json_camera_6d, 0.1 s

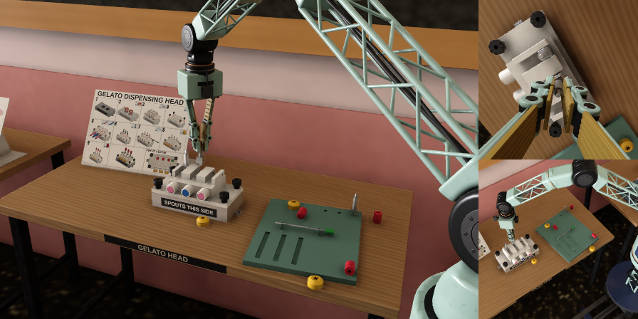R -125 -50 1508, -2 92 39, 87 -17 46, 12. Base. Camera 765, 2 -92 -40
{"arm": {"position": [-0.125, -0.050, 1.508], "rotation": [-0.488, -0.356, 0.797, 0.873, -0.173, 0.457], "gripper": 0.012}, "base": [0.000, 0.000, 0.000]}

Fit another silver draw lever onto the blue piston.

{"arm": {"position": [-0.124, -0.046, 1.511], "rotation": [-0.488, -0.356, 0.797, 0.873, -0.173, 0.457], "gripper": 0.007}, "base": [0.000, 0.000, 0.000]}
